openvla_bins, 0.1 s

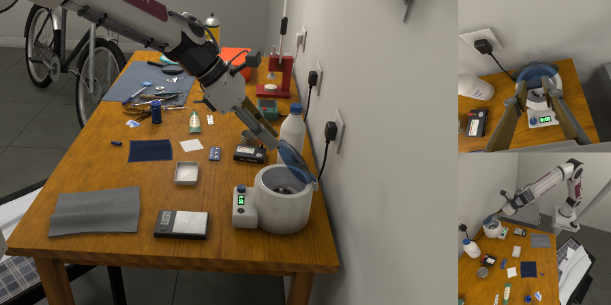R 88 -34 866, 64 65 41, -3 55 -83, 28. Camera 669, 4 -83 -55

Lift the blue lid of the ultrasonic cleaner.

142 123 123 128 129 127 43
